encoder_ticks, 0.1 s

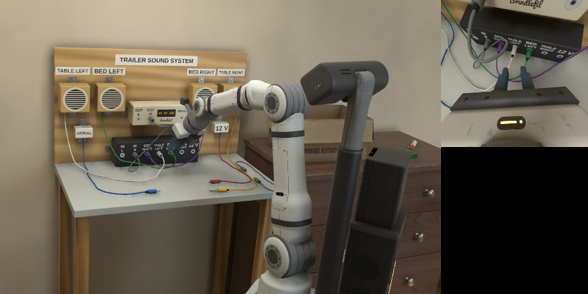R joints 30 8 105 11 28 -16, 578 -281 99, 60 -25 -76, -38 -92 0, 26. Torso joints 255. Base. Camera -257 1293 686, 37 -88 -31, -91 -41 9
2394,2134,3245,2174,2362,1867,26,255,0,0,2048

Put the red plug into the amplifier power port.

2448,2120,3265,2354,2412,1579,26,255,0,0,2048
